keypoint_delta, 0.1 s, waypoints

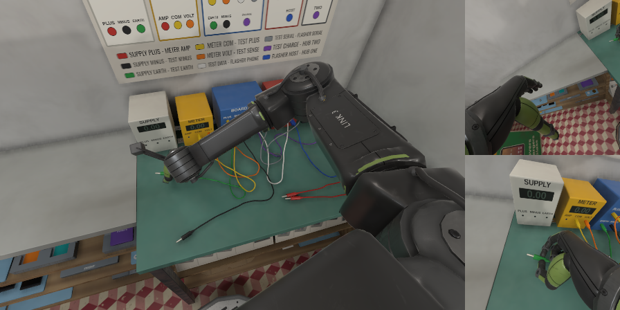R -196 545 384, -44 90 -5, 7 9 99, 0, tips 18 35 106, 20 55 108, 6 44 67, -10 40 59, -21 40 54. L -435 318 34, 1 100 0, 49 0 -87, 96, tips 15 12 123, 21 -106 124, 4 -106 125, -13 -107 122, -28 -104 102. Base. Head -29 49. Camera 576, 0 76 65, 100 0 0

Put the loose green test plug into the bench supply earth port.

R499484514497497490507503497t501509495i501489493m500500497r500501498l500501499 L501500500498500499498500499 B500500500 E496500
